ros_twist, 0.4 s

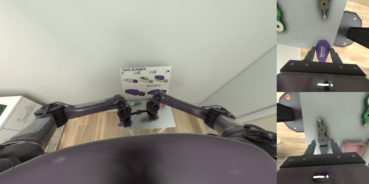R 343 -120 50, 0 0 -100, 100 9 0, 50. L 319 55 65, 0 0 -100, -100 -9 0, 51. Base. Head -6 57. Camera 125 -7 790, 53 -5 -84, -10 -99 0

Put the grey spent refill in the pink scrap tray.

right_twist: {linear: {x: 0.000, y: -0.003, z: -0.054}, angular: {x: 0.00, y: 0.00, z: 0.00}}
right_gripper: {position: 0.050}
left_twist: {linear: {x: 0.000, y: 0.000, z: 0.000}, angular: {x: 0.00, y: 0.00, z: 0.00}}
left_gripper: {position: 0.038}
cmd_vel: {linear: {x: 0.000, y: 0.000}, angular: {z: 0.000}}
head: {pan: 0.00, tilt: 0.00}
